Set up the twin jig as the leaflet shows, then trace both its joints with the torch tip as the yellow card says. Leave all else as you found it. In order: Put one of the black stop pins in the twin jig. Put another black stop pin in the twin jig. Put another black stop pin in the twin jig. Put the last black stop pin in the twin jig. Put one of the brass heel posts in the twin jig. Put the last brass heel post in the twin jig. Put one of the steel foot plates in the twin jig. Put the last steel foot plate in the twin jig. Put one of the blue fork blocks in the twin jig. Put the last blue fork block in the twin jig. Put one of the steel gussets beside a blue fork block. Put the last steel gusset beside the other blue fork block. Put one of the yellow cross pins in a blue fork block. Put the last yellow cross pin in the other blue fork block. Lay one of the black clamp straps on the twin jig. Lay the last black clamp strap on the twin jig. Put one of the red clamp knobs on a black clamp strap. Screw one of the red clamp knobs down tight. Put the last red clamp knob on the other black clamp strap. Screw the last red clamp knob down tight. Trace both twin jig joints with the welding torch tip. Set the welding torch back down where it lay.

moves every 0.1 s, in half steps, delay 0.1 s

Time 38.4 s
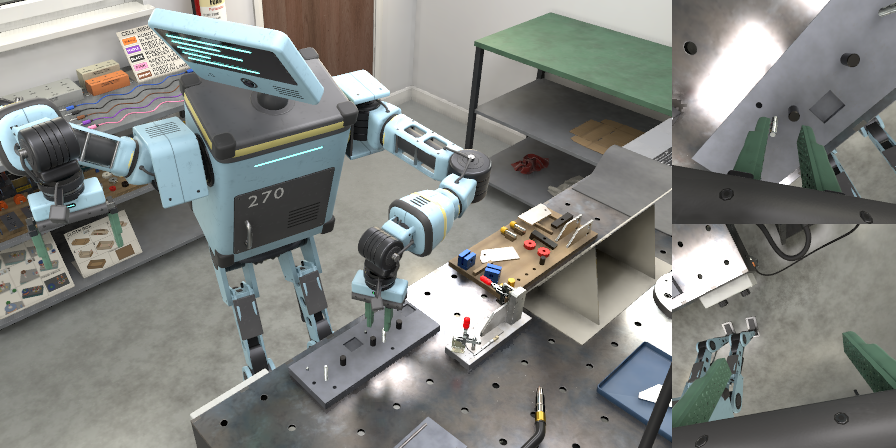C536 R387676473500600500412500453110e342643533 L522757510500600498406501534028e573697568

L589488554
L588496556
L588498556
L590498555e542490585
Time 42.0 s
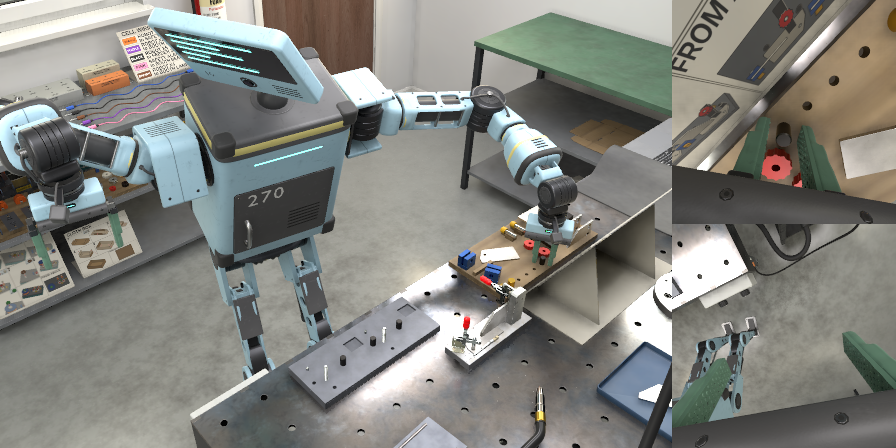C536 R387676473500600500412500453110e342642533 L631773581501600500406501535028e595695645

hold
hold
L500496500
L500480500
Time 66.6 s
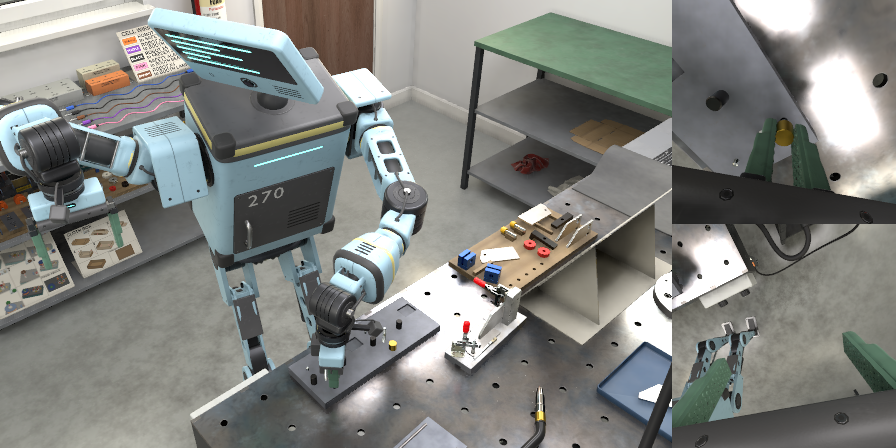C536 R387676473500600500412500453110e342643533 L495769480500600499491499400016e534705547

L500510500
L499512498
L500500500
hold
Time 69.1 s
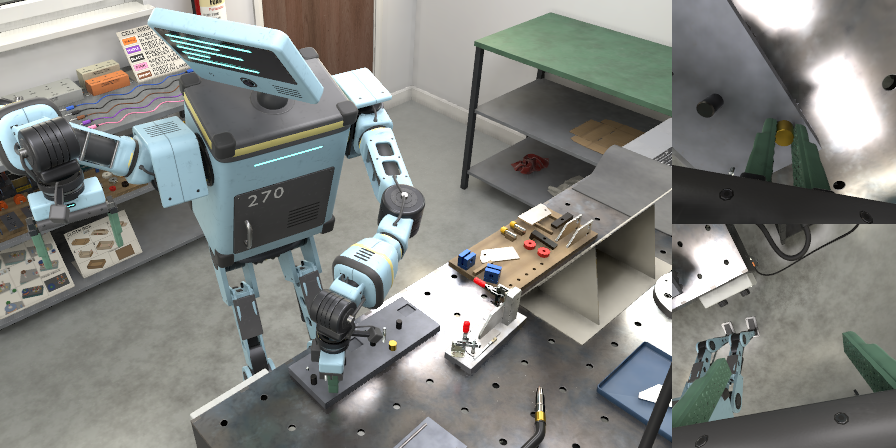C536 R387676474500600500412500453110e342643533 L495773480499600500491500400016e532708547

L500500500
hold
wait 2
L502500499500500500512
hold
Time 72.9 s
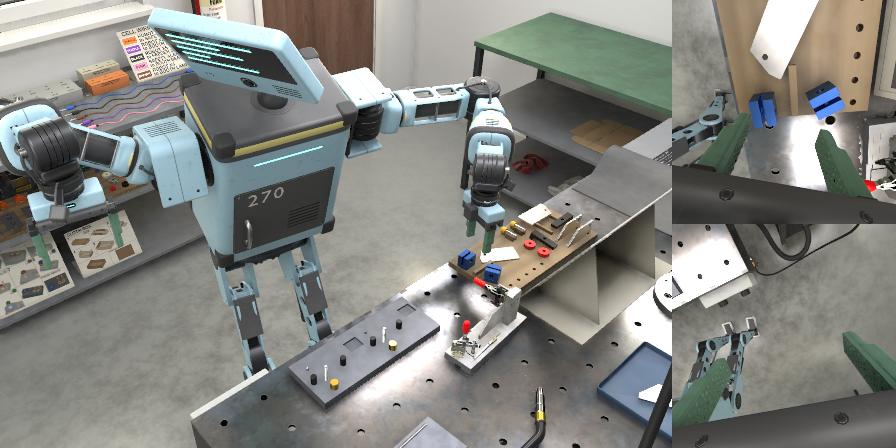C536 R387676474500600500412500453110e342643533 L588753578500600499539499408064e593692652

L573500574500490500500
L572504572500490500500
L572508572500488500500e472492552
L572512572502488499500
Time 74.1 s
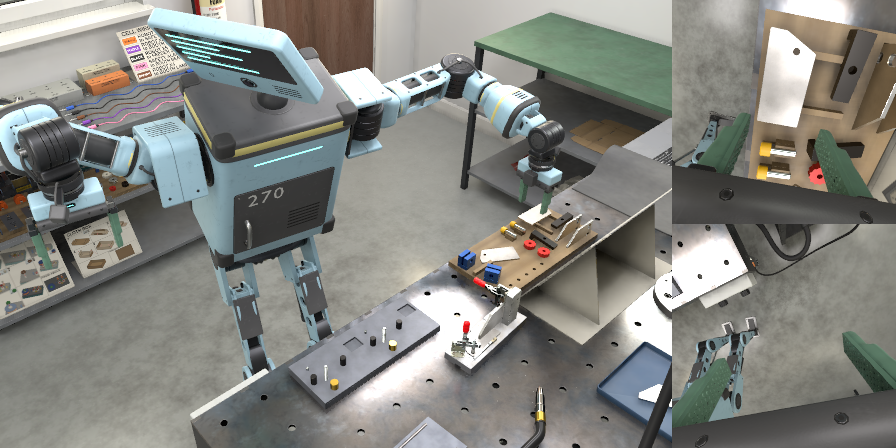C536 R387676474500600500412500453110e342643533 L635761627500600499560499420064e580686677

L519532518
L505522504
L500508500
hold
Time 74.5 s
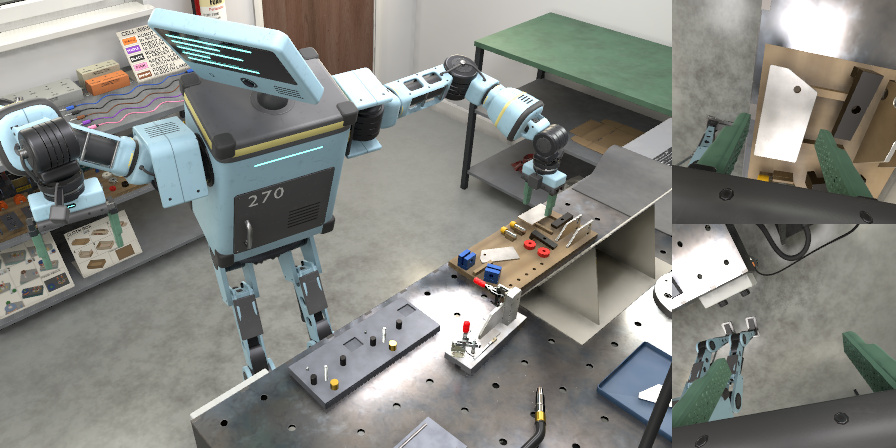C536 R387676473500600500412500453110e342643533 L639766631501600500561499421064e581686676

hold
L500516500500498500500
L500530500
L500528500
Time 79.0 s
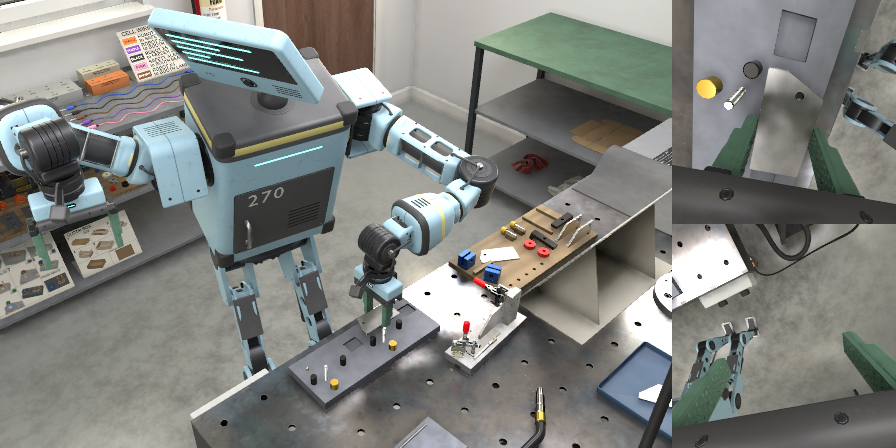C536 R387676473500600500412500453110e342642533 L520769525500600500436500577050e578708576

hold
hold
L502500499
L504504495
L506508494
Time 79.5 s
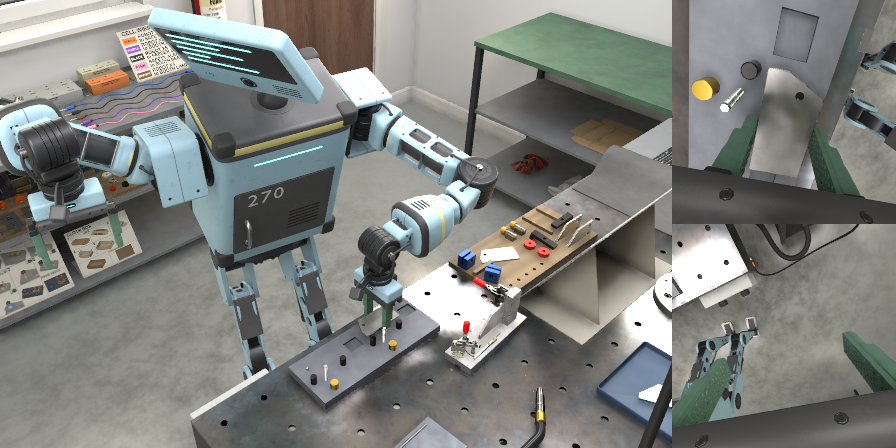C536 R387676473500600500412500453110e342642533 L520770525500600500436500577050e578708576

L504508495
L502508496
L502508499
L502510499
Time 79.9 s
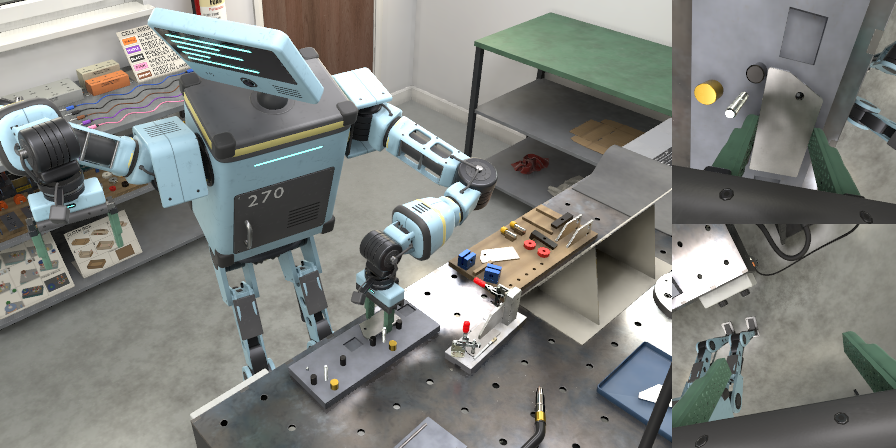C536 R387676473500600500412500453110e342642533 L521772524500600500436500577050e577709576

L500510500
L500508500
hold
hold
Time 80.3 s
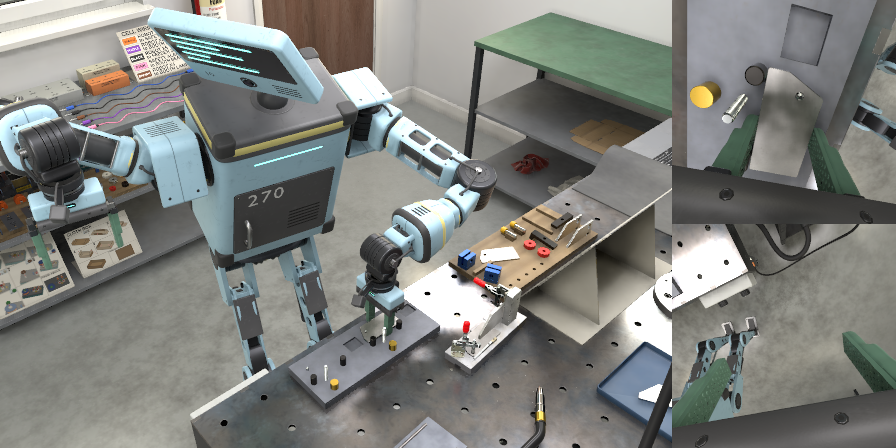C536 R387676474500600500412500453110e342642533 L521774524500600500436500577050e577710576

hold
L500500500
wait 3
L500500500500500500510
hold
hold
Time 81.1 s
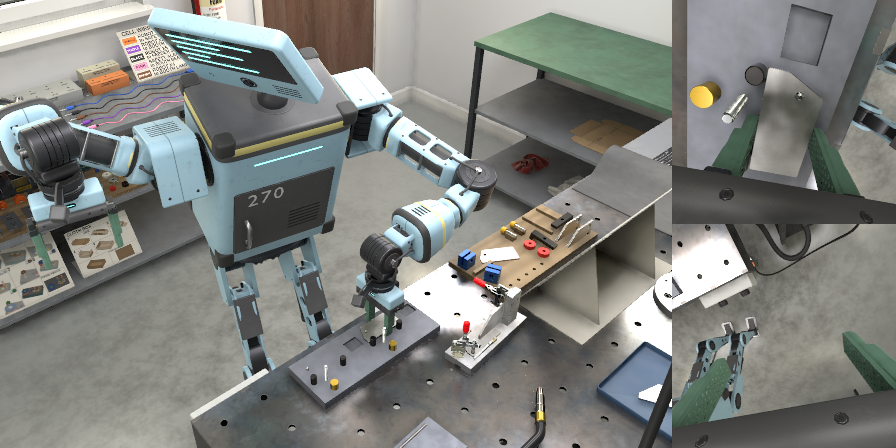C536 R387676474500600500412500453110e342642533 L521774524500600500436500577050e577710576

hold
L500496500
L500482500
L500462500
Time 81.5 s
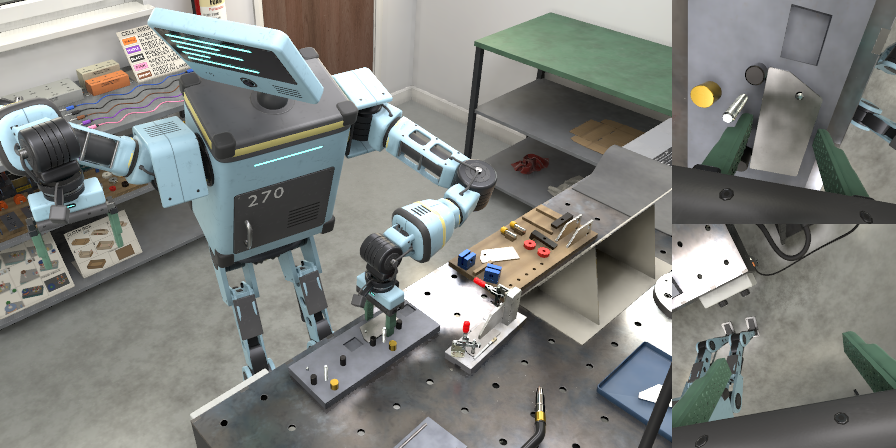C536 R387676473500600500412500453110e342642533 L521773524500600500436500577060e577710576

L502440503
L511428509500502500504
L537438526500506500500
L558456543500510500500
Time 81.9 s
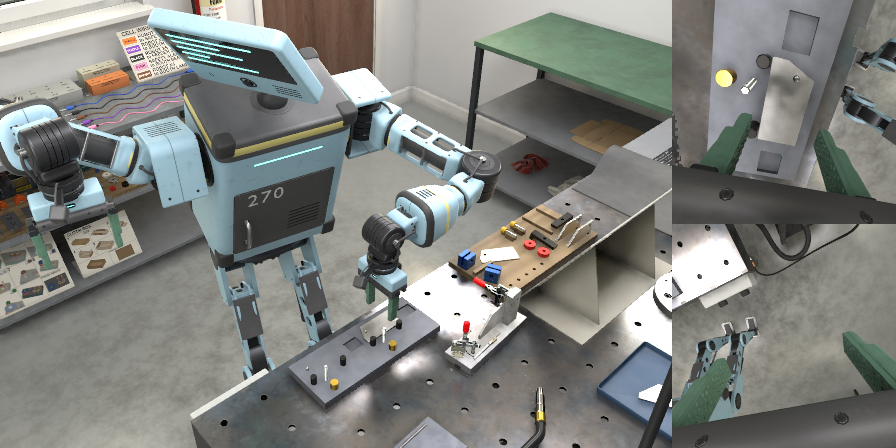C536 R387676473500600500412500453110e342642533 L524759527500600499438501578064e581703579

L573470555500514500500
L578478559502516499500e550476585
L577486557502514499500e542478588
L573494555500512500500e536484589
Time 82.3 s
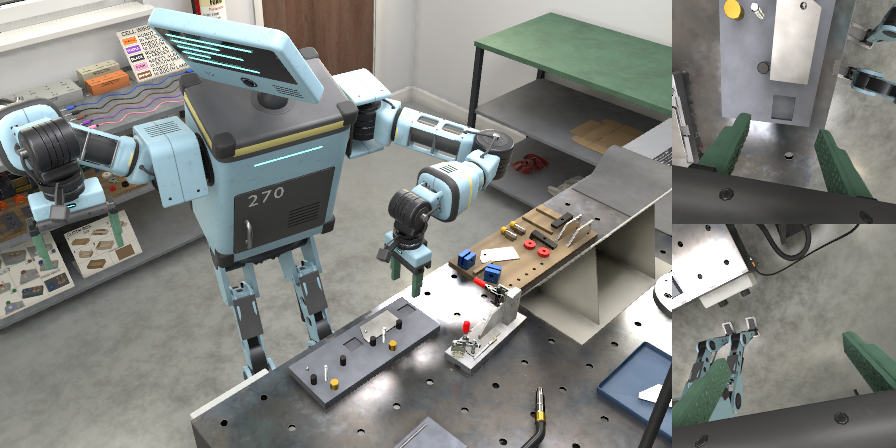C536 R387676474500600500412500453110e342643533 L539753538500600499445501584064e590699593

L575502558500514500500
L582506561502514499500
L583504560502514499500
L582506561500516500500
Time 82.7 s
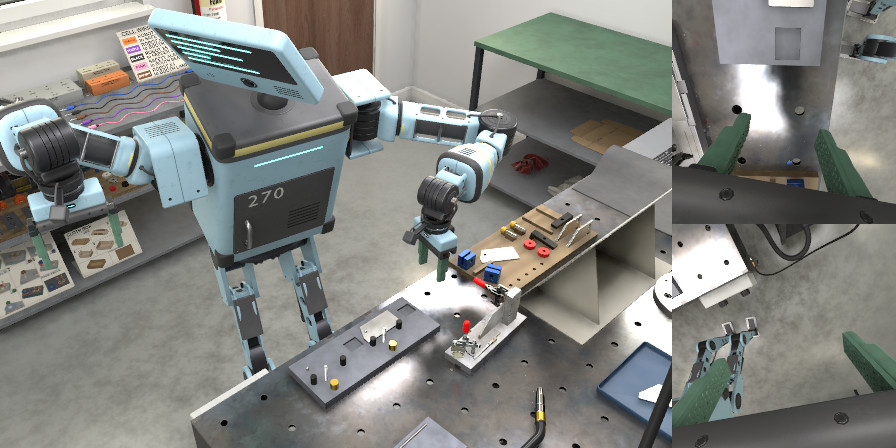C536 R387676473500600500412500453110e342643533 L556754551501600499454501589064e596696614

L582506561500516500500
L582506561500514500500
L579506560502514499500
L578506559502514499500
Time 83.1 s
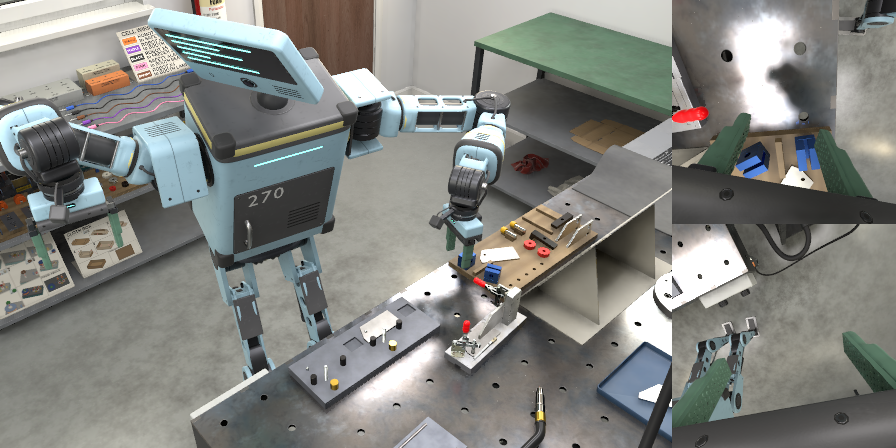C536 R387676473500600500412500453110e342643533 L573755565500600499465501594064e597694636

L577512557500514500500
L577520557500514500500
L577526557500514500500
L576528555500514500500
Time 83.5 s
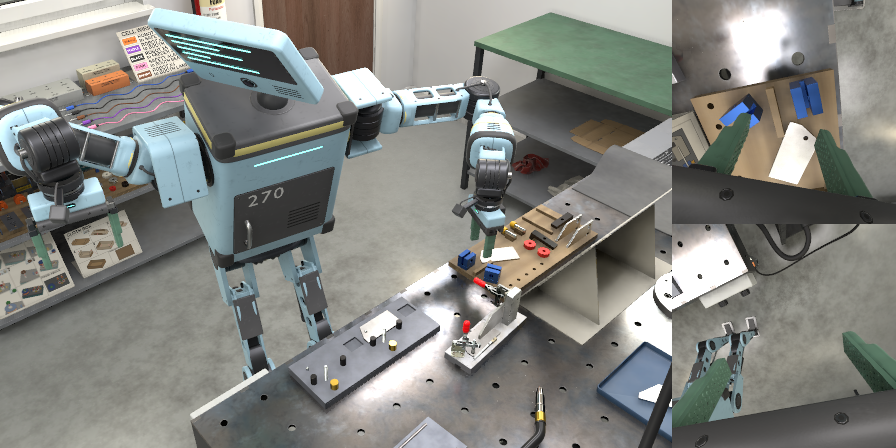C536 R387676474500600500412500453110e342643533 L590758578500600499475501597064e593692653

L569532553499512498500
L558536543501510497500
L534536525
L512532507500502500500
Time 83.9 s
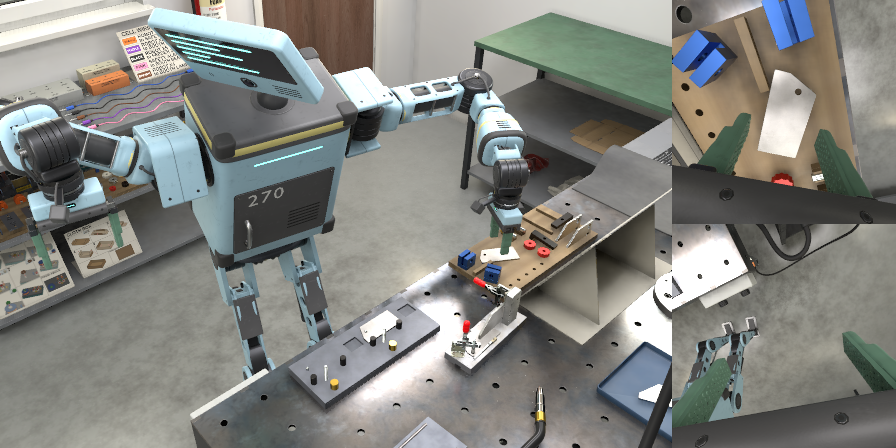C536 R387676474500600500412500453110e342643533 L604766589501600500484501599064e589690662

L503518501
L500506500
hold
hold
L497516499
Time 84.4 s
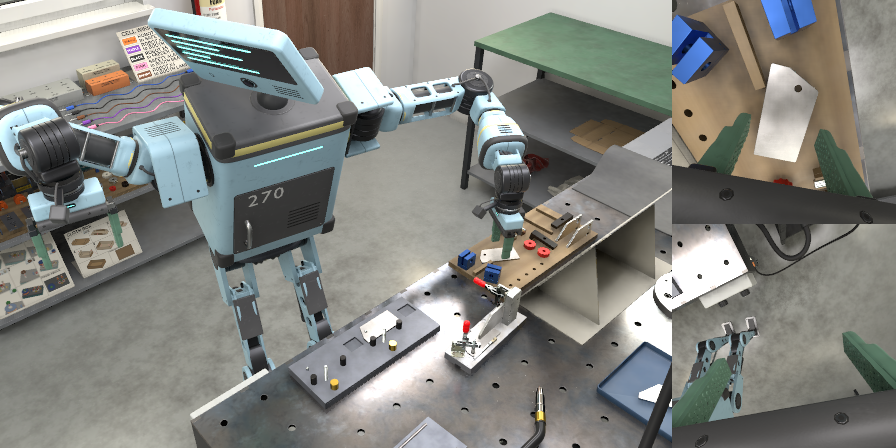C536 R387676474500600500412500453110e342643533 L605769590501600499484501599064e589690662

L497530499
L500526500
L503516501
L500508500
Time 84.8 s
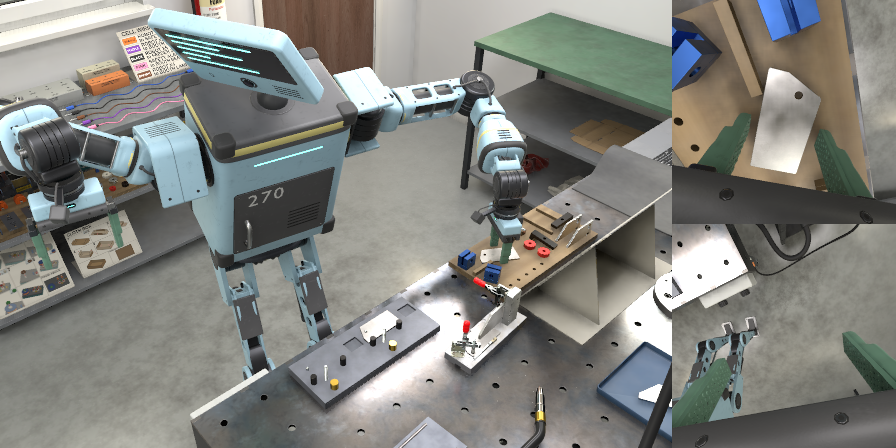C536 R387676473500600500412500453110e342643533 L604774590500600500484501599064e590691660

hold
hold
L500500500500500500460
L500500500500500500460
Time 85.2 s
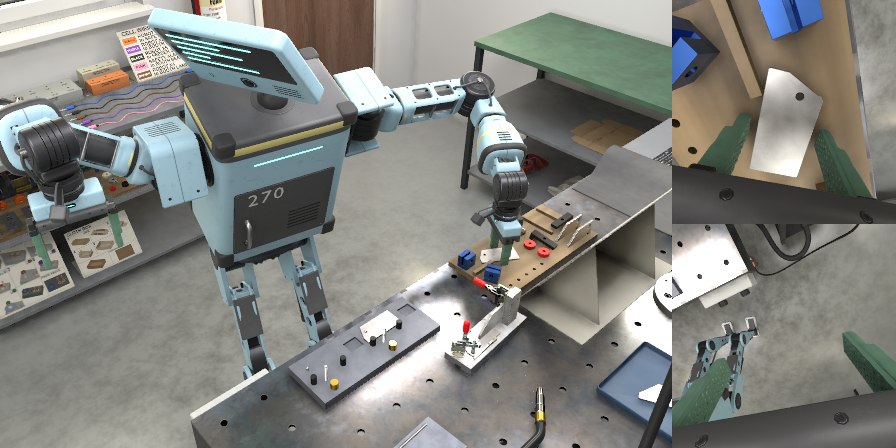C536 R387676473500600500412500453110e342643533 L604775590501600499484501599064e590692660

L500500500500500500460
L500500500500500500490
L500496500500500500490
L500480500500500500490
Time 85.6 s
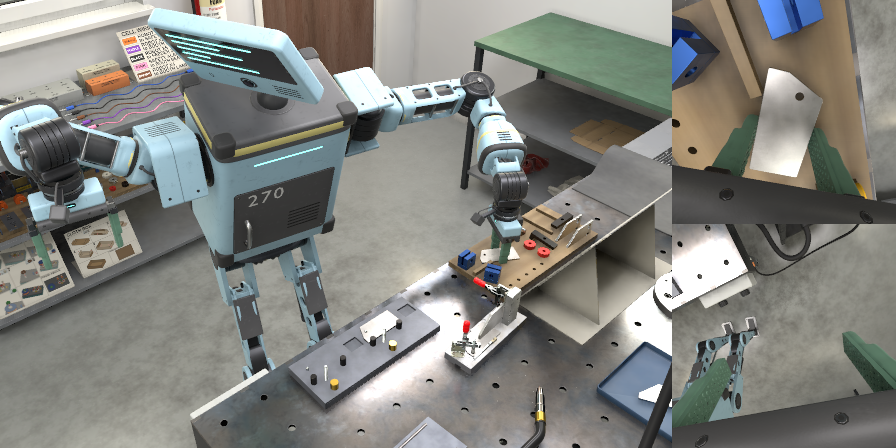C536 R387676473500600500412500453110e342643533 L604775590501600500484501599050e590692660

L500460500
L498444497
L489438491500498500500
L463446474500494500500
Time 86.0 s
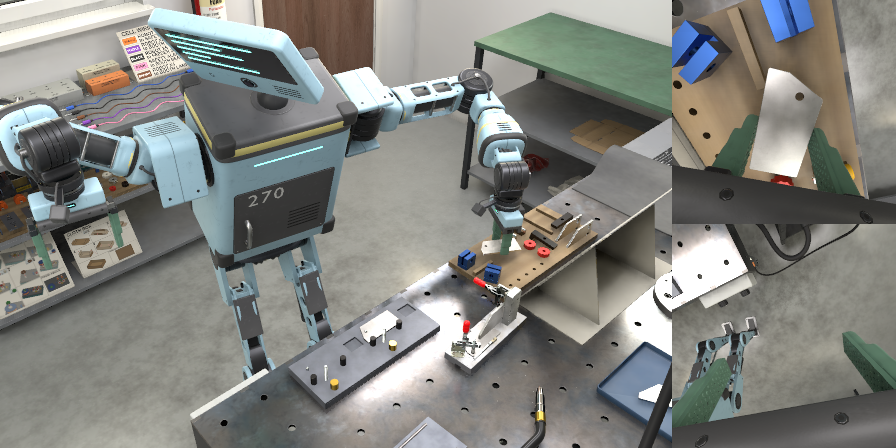C536 R387676474500600500412500453110e342643533 L604765589501600499484501599050e589690662

L438458455500492500500
L425466442500492500500
L421470440500490500500e522508442
L419470441501490502500e522502435
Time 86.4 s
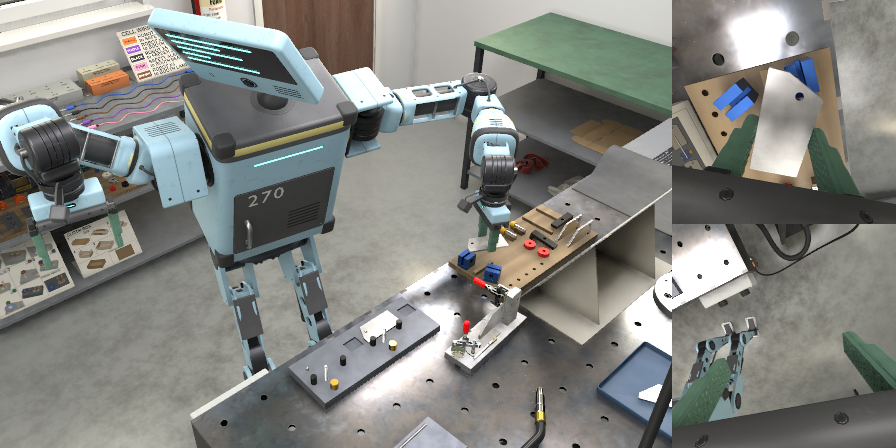C536 R387676473500600500412500453110e342643533 L590756579501600499478501597050e591691657

L421468440500490500500e519506425
L418472439500490500500e518508418
L418474439501490502500
L417484437499490503500
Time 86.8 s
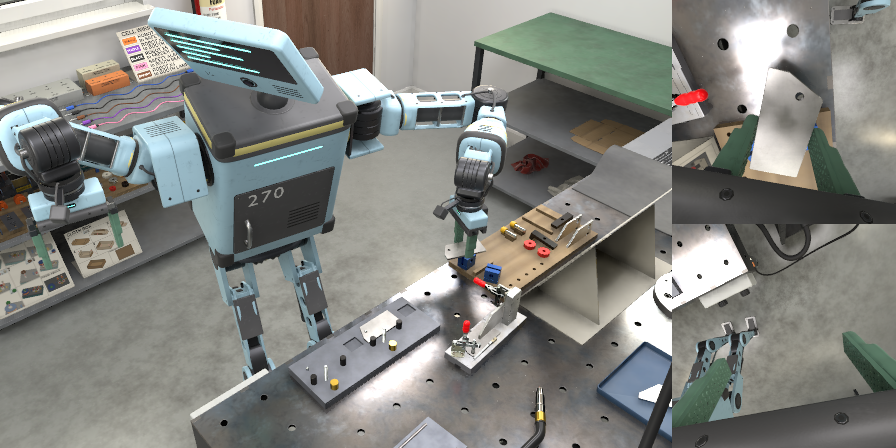C536 R387676474500600500412500453110e342642533 L573750565501600499470501595050e596692641

L417496437498488501500
L416502439500488500500
L414504437500490500500e487508391
L416506436500490500500e479506394
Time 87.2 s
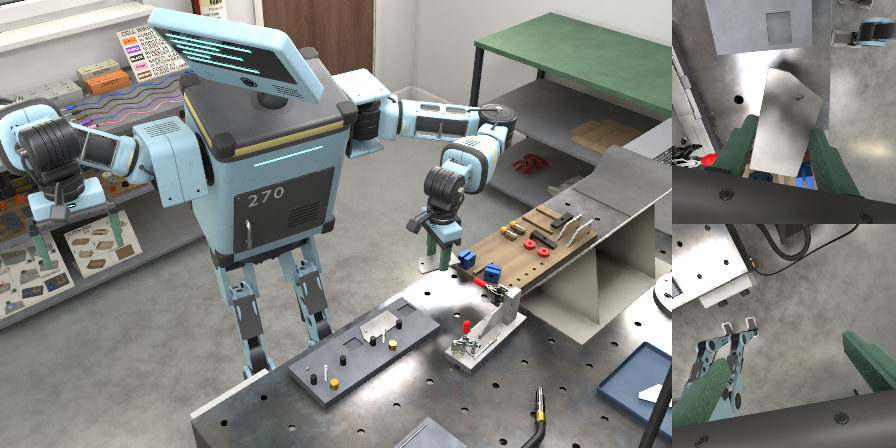C536 R387676474500600500412500453110e342642533 L552750549500600500461500592050e596695612

L417506437498490501500e472508396
L417506437498490501500
L416506439500488500500
L416504439500488500500
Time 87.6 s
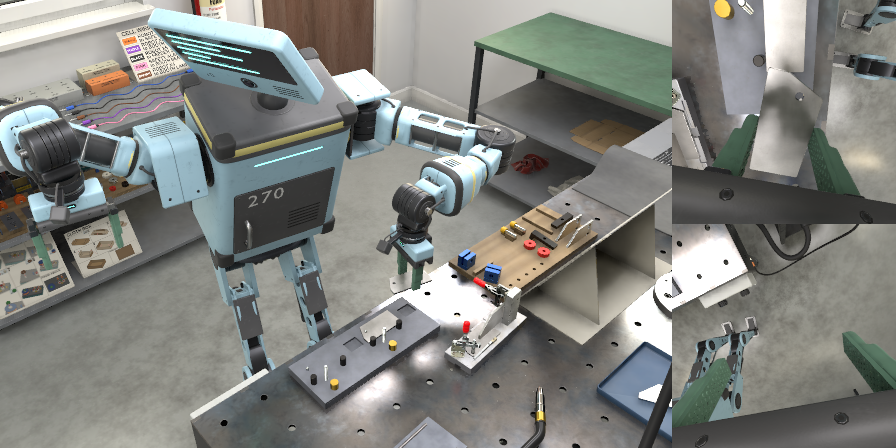C536 R387676473500600500412500453110e342643533 L536751537500600499455501589050e591697595

L417506437500490500500
L417508437498490501500
L417508437498490501500e433504422
L417508437498490501500e428502428
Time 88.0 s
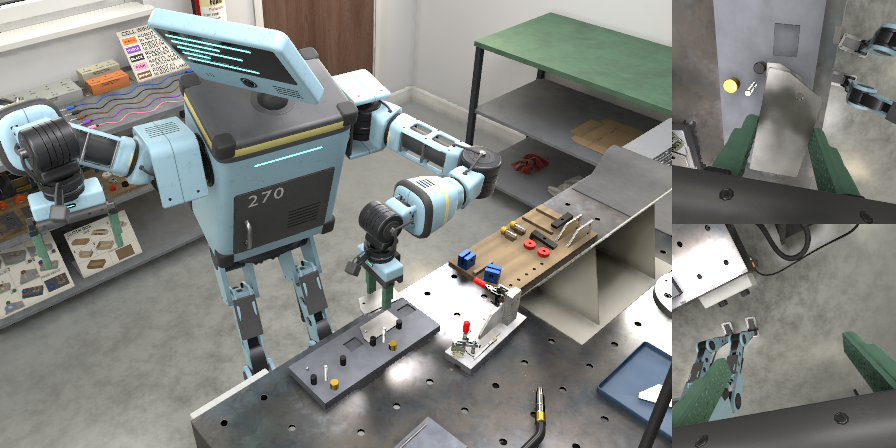C536 R387676473500600500412500453110e342643533 L518753522500600500447500585050e578700574

L417510437498490501500e423504431
L416512439500490500500e419506436
L418514439500490500500e414508444
L422516441497490499500e417508455
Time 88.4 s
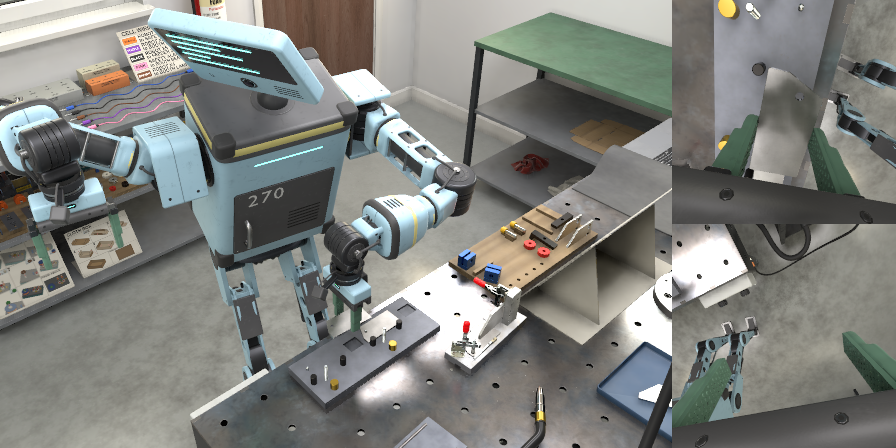C536 R387676473500600500412500453110e342643533 L500755508500600500441500581050e562701559

L432526449497490499500e422512463
L455544465e445522479
L478552481498498501500e471526493
L494548494
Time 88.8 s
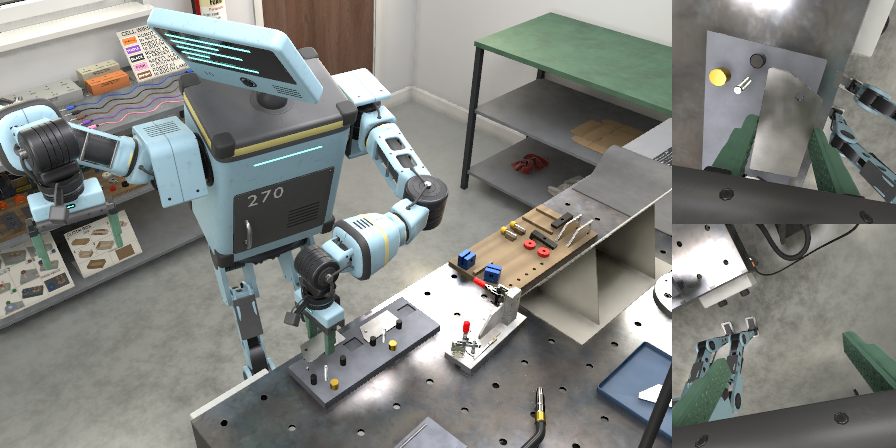C536 R387676473500600500412500453110e342642533 L487763499501600500436501577050e545704550

L502538499
L502520499
hold
hold
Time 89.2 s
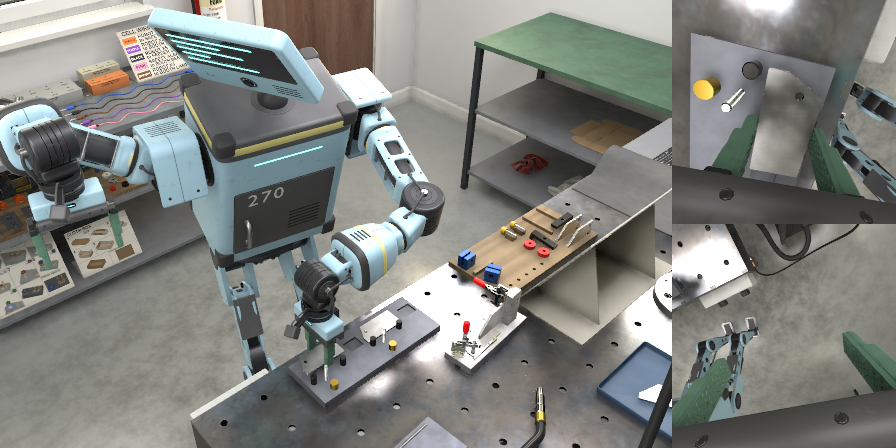C536 R387676473500600500412500453110e342642533 L487770498500600499436501577050e543708550

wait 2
L503502498
L504506495
L506508494
L504508495
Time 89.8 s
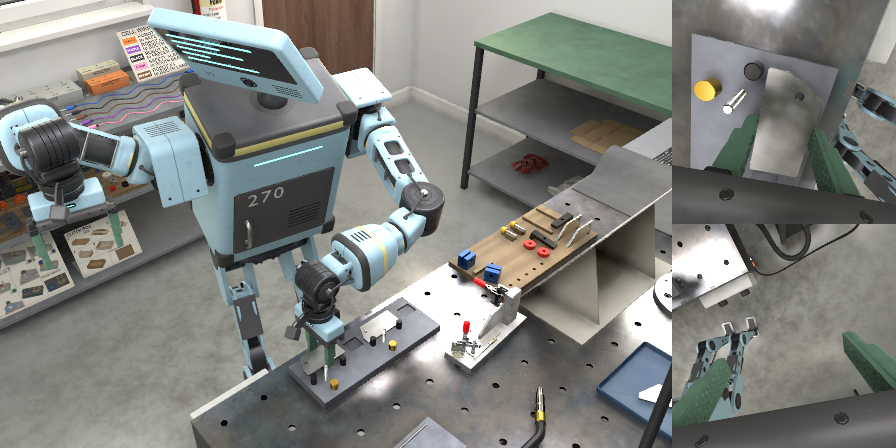C536 R387676473500600500412500453110e342642533 L488771498500600499436501577050e543708550

L502510496
L500510500
L500510500
L500510500
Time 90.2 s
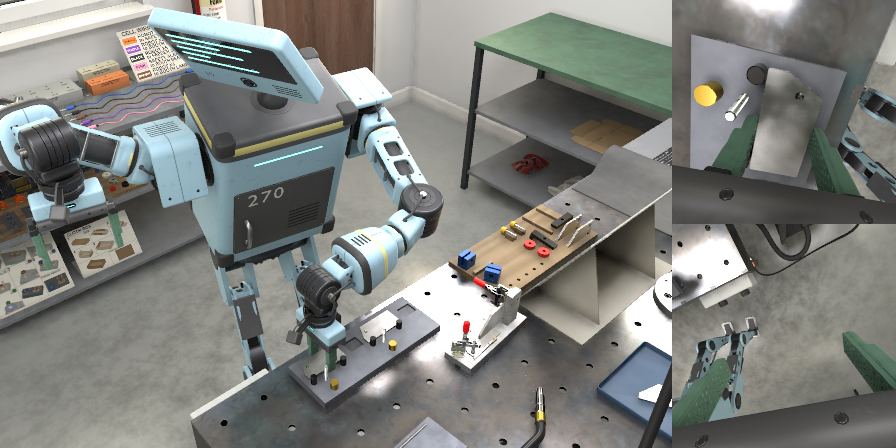C536 R387676473500600500412500453110e342642533 L488773497500600499436501577050e543709551

hold
hold
L500504500500500500510
hold
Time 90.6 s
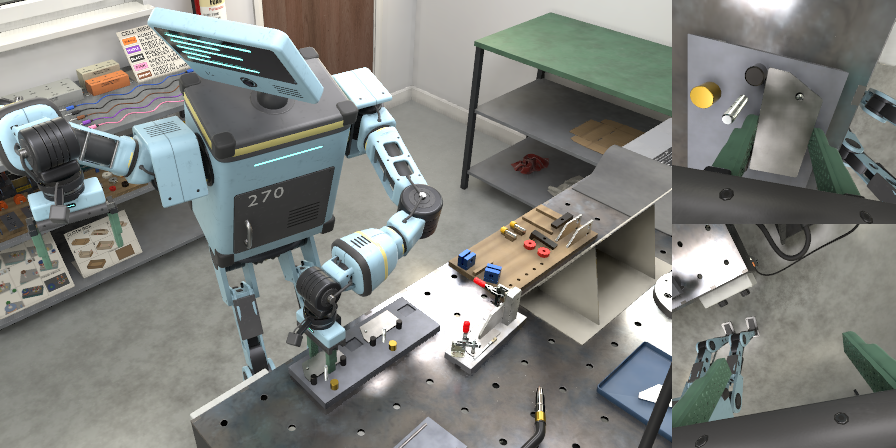C536 R387676474500600500412500453110e342642533 L488774497500600499436501577050e543710551

hold
hold
L497502502
L497484502
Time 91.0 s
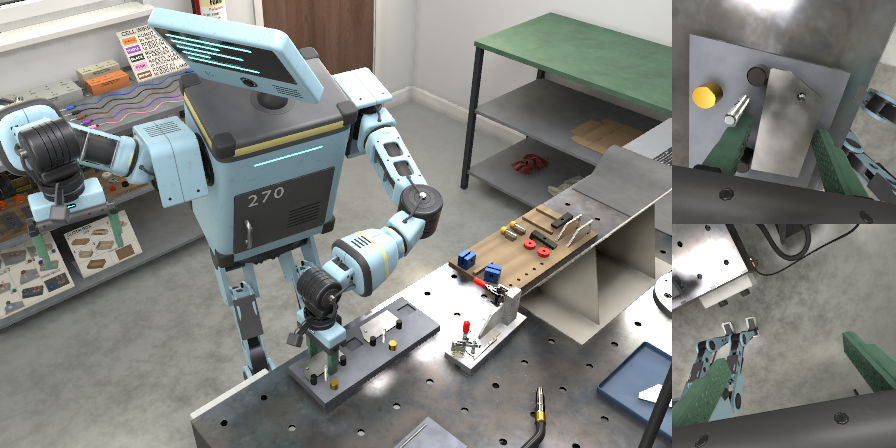C536 R387676473500600500412500453110e342642533 L489774497500600499436501577059e543710551

L501462504
L519444514500498500500
L537438530500498500484
L557448549e572470529
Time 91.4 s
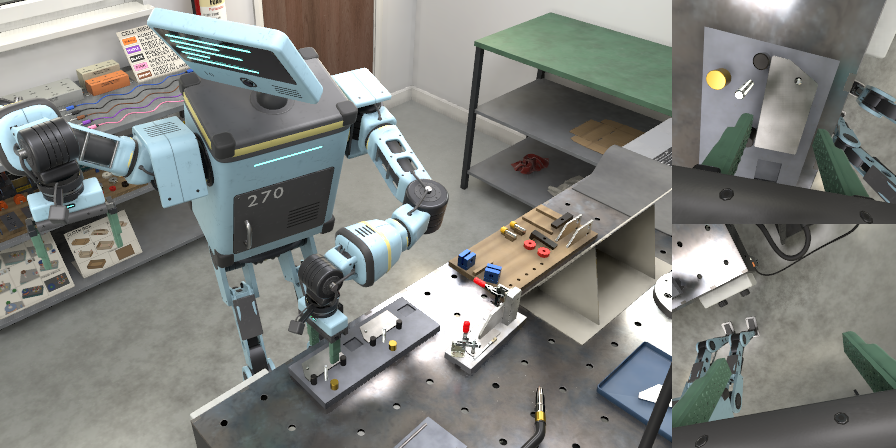C536 R387676473500600500412500453110e342642533 L491765499500600499436501577058e546707551

L573464562e587476543
L580474569503498501500e589486554
L581478571e586490560
L583480570e582488568
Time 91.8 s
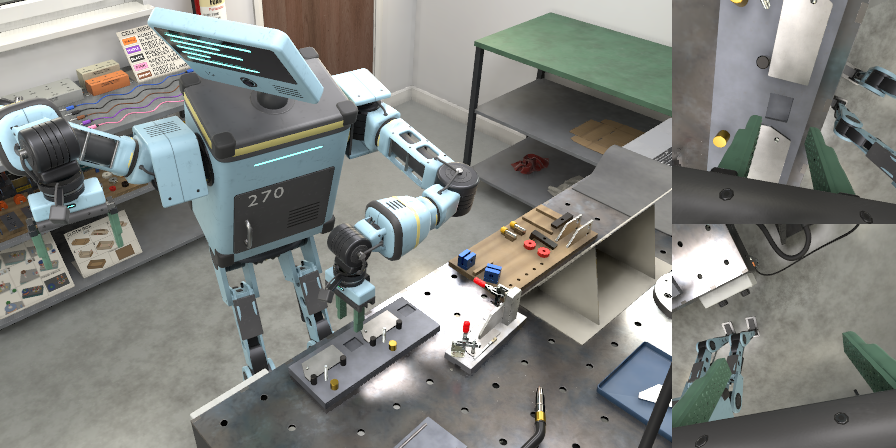C536 R387676473500600500412500453110e342643533 L508756515500600499435501576044e568701564

L584484571502498499500
L585490573
L583494574
L582494573500498500500
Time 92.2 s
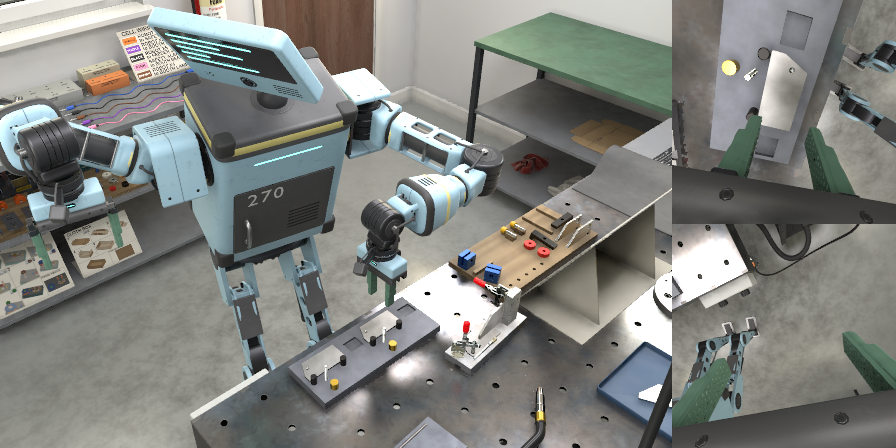C536 R387676473500600500412500453110e342642533 L526753531500600499434501575044e584700582

L584494571
L583496570e548484605
L584494571503498501500
L582496573
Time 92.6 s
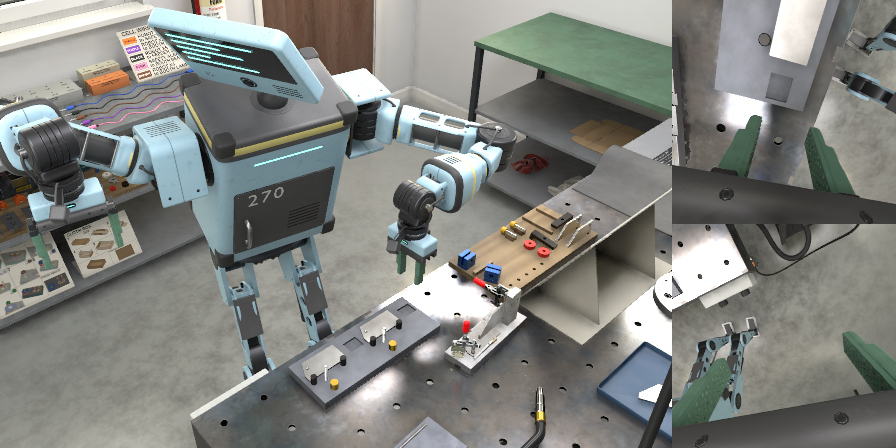C536 R387676473500600500412500453110e342643533 L542752545500600499433501575044e592698600

L582498573
L581502571500498500500
L583506570
L584510571
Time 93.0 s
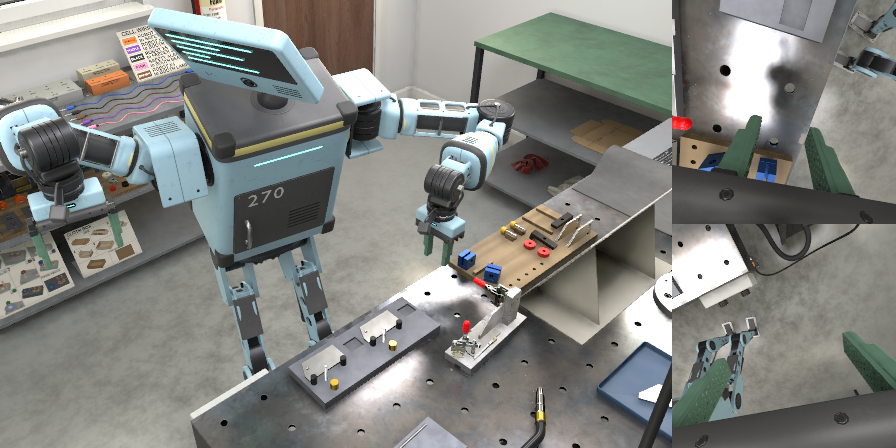C536 R387676474500600500412500453110e342643533 L560752561500600499432501574044e597695626

L581514571502498499500
L575518565
L568524558
L544530538
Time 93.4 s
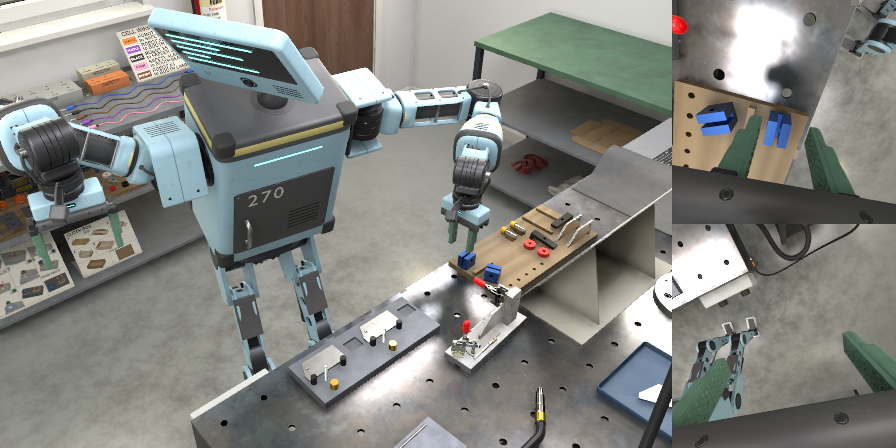C536 R387676474500600500412500453110e342643533 L577756577500600499432500573044e594692649

L520534515
L505524504
hold
hold
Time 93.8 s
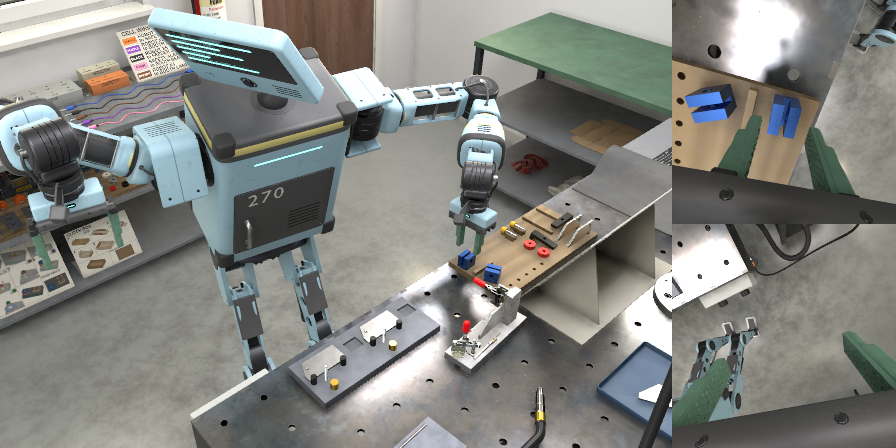C536 R387676473500600500412500453110e342643533 L581761580500600500432500573044e592692655

L500500500
L499502498
L499514498
L500528500
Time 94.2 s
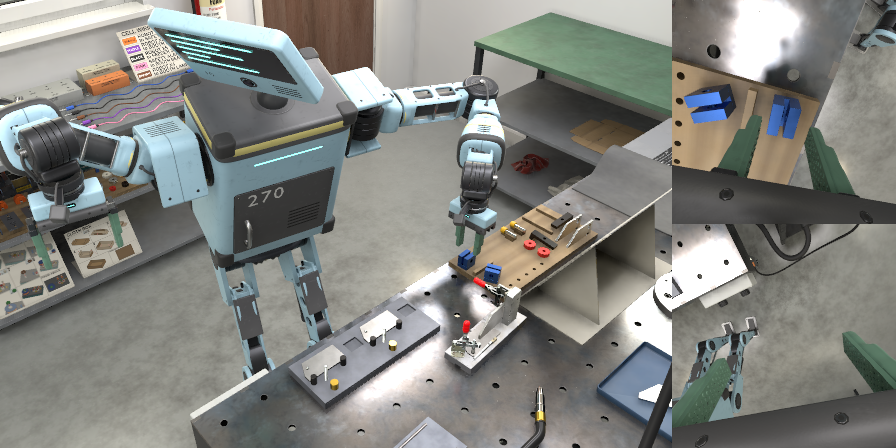C536 R387676473500600500412500453110e342642533 L581763580500600500432500573044e592692655

L500534500
L500534500
L502526499
L500516500
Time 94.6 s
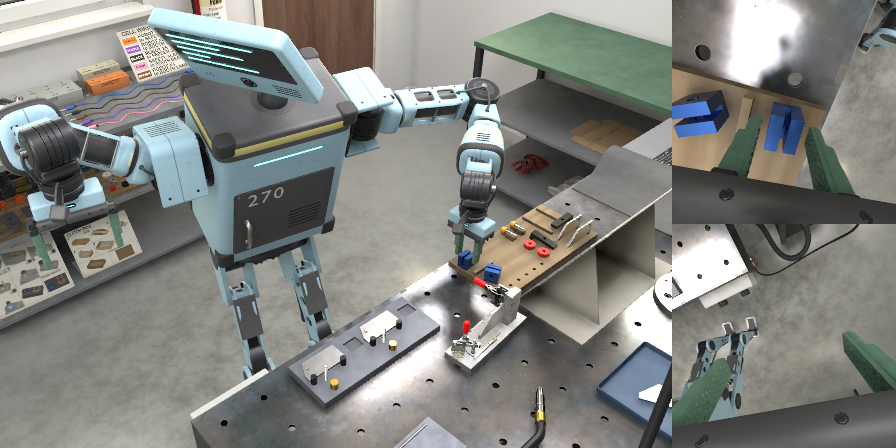C536 R387676474500600500412500453110e342642533 L581769580500600500432500573044e592694654

hold
L500502500
L500500500500498500460
L500500500500498500460
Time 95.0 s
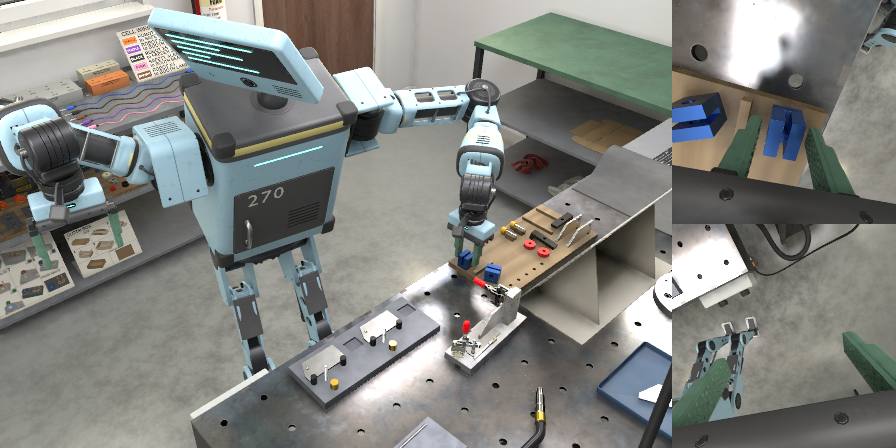C536 R387676474500600500412500453110e342642533 L581770580500600500432500573044e593694653

L500500500500500500460
hold
L500498500
L500482500
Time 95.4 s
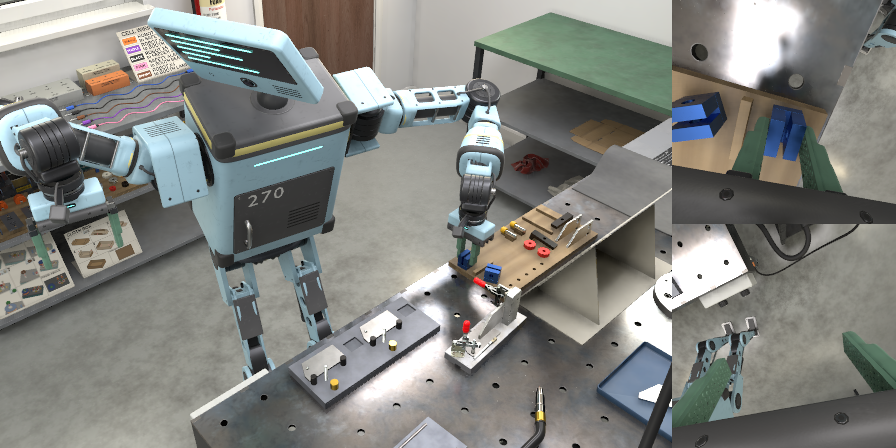C536 R387676473500600500412500453110e342642533 L581770580500600500431500573030e593694653

L498464497
L486454486
L468452471501502504500
L451460451502502506500e515502444
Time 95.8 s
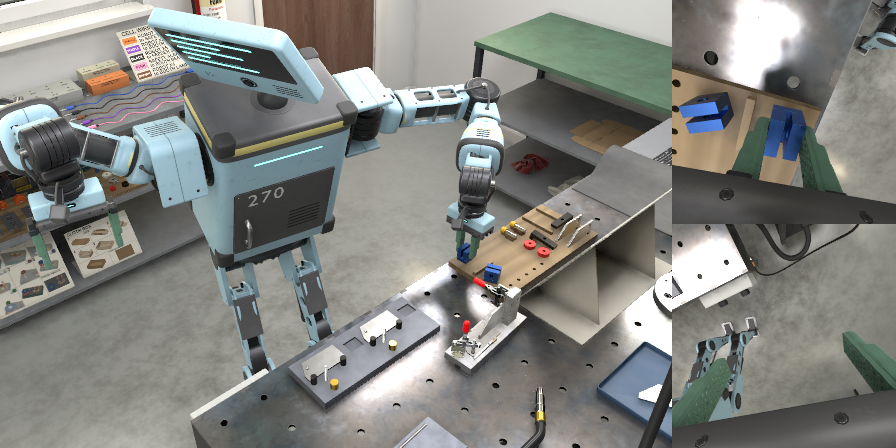C536 R387676474500600500412500453110e342642533 L578761577499600500432500573030e593693651

L436472437501502509500e518506418
L429484430501504509500e515512408
L426496429502504511500e510516400
L425498427502504511500
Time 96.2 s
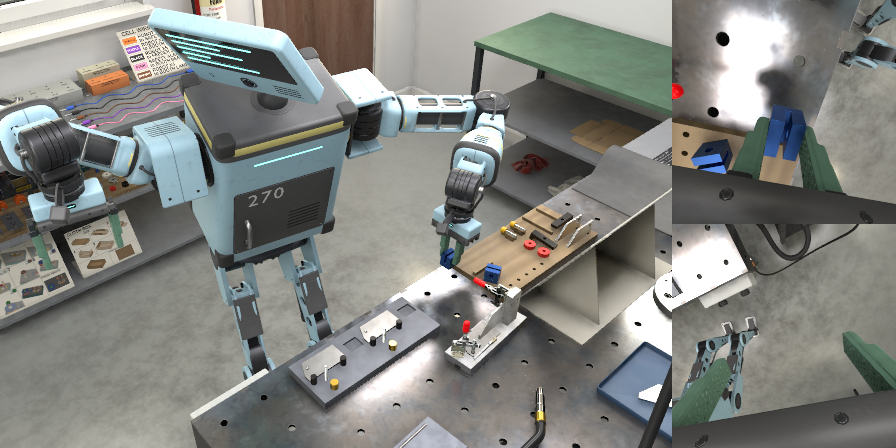C536 R387676473500600500412500453110e342643533 L565757564493600501433495574030e596695637

L425500427501502509500
L428504428501502509500
L429510430499504510500
L433520436499502510500
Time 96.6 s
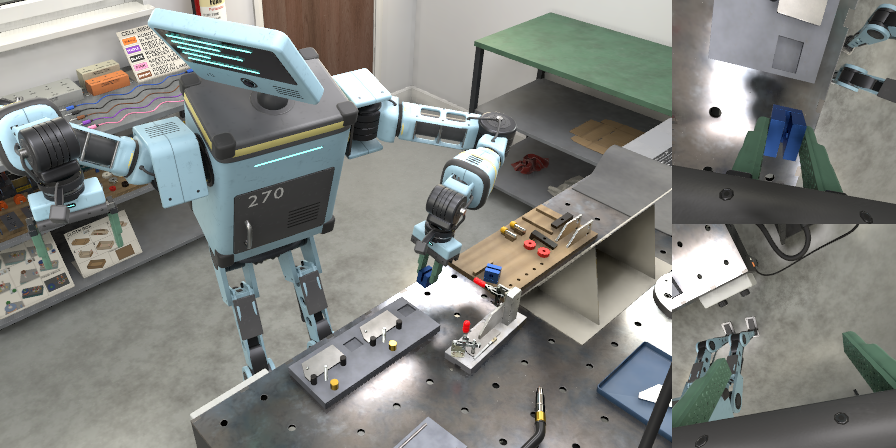C536 R387676473500600500412500453110e342643533 L549758548486599503436489576030e596699615

L443530447501502509500e478520431
L466534467
L487532484
L499522498
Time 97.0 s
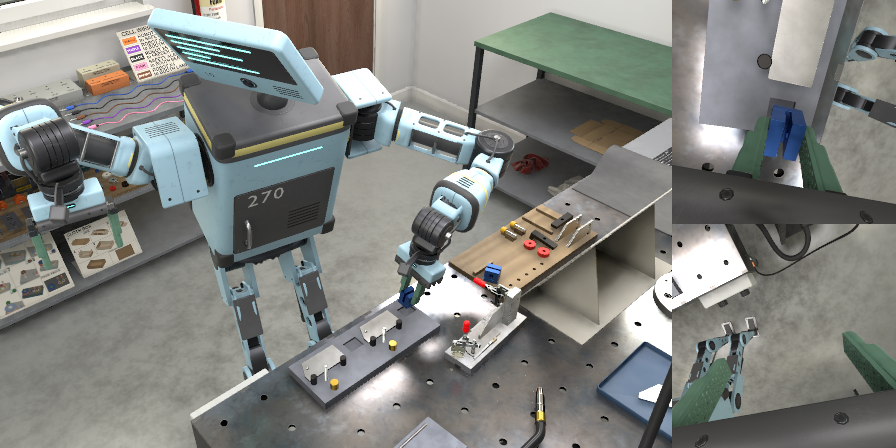C536 R387676473500600500412500453110e342643533 L539765538482598504437485576030e592703600

hold
hold
hold
L500506500
L498512501
